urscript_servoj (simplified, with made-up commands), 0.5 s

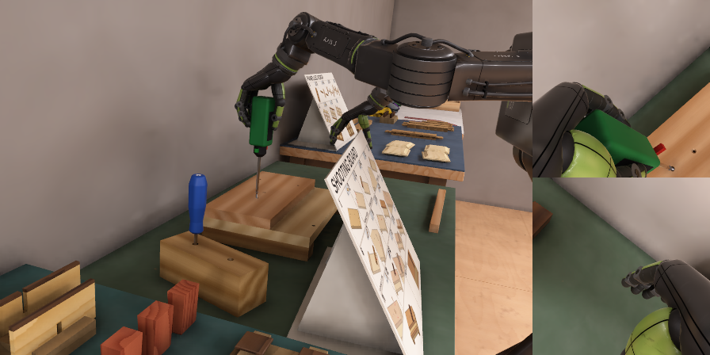R joints 80 86 -93 120 50 -57 60, 437 -397 142, 0 -1 -100, 98 -21 1, 96, tips 15 -12 123, 21 106 124, 4 106 125, -12 107 121, -29 104 102. L joints 85 21 -74 72 64 -70 32, 635 52 248, -1 -2 -100, -94 34 1, 35, tips 19 -20 124, 21 -71 126, 5 -70 124, -13 -68 121, -28 -67 110. Torso joints 446. Base. Camera 435 1087 408, 17 -95 -26, -98 -19 7
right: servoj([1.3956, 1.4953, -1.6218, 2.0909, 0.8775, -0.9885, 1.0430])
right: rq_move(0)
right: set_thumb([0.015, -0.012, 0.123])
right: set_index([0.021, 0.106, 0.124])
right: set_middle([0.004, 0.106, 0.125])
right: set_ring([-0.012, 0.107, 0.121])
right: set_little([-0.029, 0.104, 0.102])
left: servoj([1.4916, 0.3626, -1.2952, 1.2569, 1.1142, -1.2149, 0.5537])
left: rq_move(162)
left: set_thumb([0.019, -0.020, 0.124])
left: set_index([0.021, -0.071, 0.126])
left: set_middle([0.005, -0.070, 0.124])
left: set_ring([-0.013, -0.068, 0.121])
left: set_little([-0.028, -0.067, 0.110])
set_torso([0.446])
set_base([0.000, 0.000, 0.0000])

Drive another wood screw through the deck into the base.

right: servoj([1.3960, 1.4880, -1.6213, 2.0844, 0.8802, -0.9910, 1.0414])
right: set_little([-0.028, 0.104, 0.103])
left: servoj([1.4687, 0.3595, -1.3050, 1.2441, 1.1105, -1.2060, 0.5454])
left: rq_move(202)
left: set_thumb([0.021, -0.070, 0.100])
left: set_index([0.020, -0.042, 0.115])
left: set_middle([0.004, -0.055, 0.120])
left: set_ring([-0.011, -0.062, 0.119])
left: set_little([-0.027, -0.066, 0.110])
set_base([0.000, 0.000, 0.0004])
